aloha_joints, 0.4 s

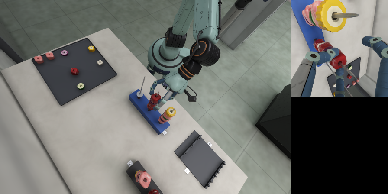R joints -15 -7 100 -35 53 97, 508 13 223, 48 -29 -82, 26 -85 46, 57, tips 0 -9 146, 50 29 147, -37 23 147. Torso joints 63. Base. Camera 773 -45 743, -44 0 -90, -32 93 16
[-0.259, -0.127, 1.754, -0.605, 0.923, 1.702, 0.40, 0.000, -0.009, 0.146, 0.050, 0.029, 0.147, -0.037, 0.023, 0.147, 0.063, 0.000, 0.000, 0.000]

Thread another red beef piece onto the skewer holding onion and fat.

[-0.257, -0.121, 1.779, -0.615, 0.896, 1.721, 0.30, 0.000, -0.004, 0.144, 0.050, 0.029, 0.147, -0.028, 0.017, 0.145, 0.063, 0.000, 0.000, 0.000]
